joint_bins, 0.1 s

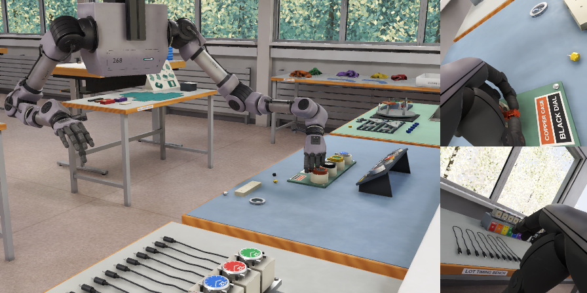R joints -42 22 135 -25 -22 55, 363 -300 190, 61 13 -78, 79 -16 59, 96, tips 15 -12 123, 26 105 124, 5 106 125, -16 106 122, -40 102 103. L joints 21 35 69 64 -74 -61, 523 468 33, 1 0 -100, -70 72 0, 2, tips 15 -33 109, 22 -56 110, 5 -44 65, -12 -42 58, -28 -39 53. Torso joints 547. Base. Camera 1738 -786 563, -79 56 -24, 58 82 1

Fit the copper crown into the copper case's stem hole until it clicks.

128 128 128 128 128 128 255 128 128 128 128 128 128 128 128 128 128 128 128 128 128 128 128 128 128 128 128 128 9 128 128 128 128 127 128 128 128 128 128 128 128 128 128 128 128 128 128 128
